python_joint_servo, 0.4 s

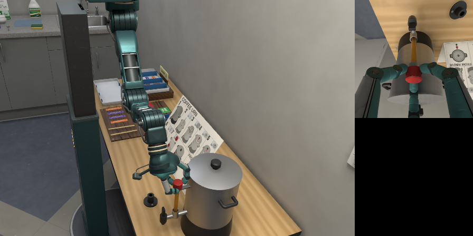R joints 95 40 73 3 -79 -141, 104 -566 1018, 45 -4 -89, 53 82 23, 31, tips 0 -23 151, 19 11 152, -22 13 152. Torso joints 778. Base. Camera -227 -1228 1734, 37 77 -52, 92 -39 6
arm.servo_j([1.654, 0.694, 1.270, 0.052, -1.379, -2.457])
arm.gripper.move(0.031)
arm.move_thumb(0.000, -0.023, 0.151)
arm.move_index(0.019, 0.011, 0.152)
arm.move_middle(-0.022, 0.013, 0.152)
torso.move(0.778)
base.move(0.000, 0.000, 0.000)

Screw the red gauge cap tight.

arm.servo_j([1.479, 0.608, 1.439, -0.504, -1.697, -1.491])
arm.gripper.move(0.013)
arm.move_thumb(0.000, -0.015, 0.148)
arm.move_index(0.007, 0.004, 0.146)
arm.move_middle(-0.010, 0.006, 0.146)
